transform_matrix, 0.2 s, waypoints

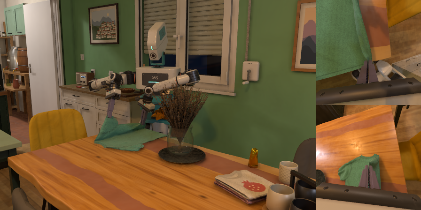R 594 -175 919, 48 -1 -88, -59 -74 -32, 3. L 328 -41 817, -16 -25 -95, -49 -82 30, 4. Base. Camera 2194 561 1342, -95 -25 -20, -25 97 0
right matrix: 0.647 -0.591 0.482 0.594 -0.671 -0.741 -0.007 -0.175 0.362 -0.319 -0.876 0.919; gripper: 0.003
left matrix: 0.854 -0.495 -0.163 0.328 -0.521 -0.817 -0.249 -0.041 -0.009 0.297 -0.955 0.817; gripper: 0.004
base: 0.000 0.000 0.000

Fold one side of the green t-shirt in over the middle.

right matrix: 0.647 -0.591 0.482 0.595 -0.670 -0.742 -0.012 -0.173 0.365 -0.316 -0.876 0.918; gripper: 0.000
left matrix: 0.854 -0.495 -0.163 0.328 -0.521 -0.814 -0.257 -0.040 -0.005 0.305 -0.952 0.817; gripper: 0.006
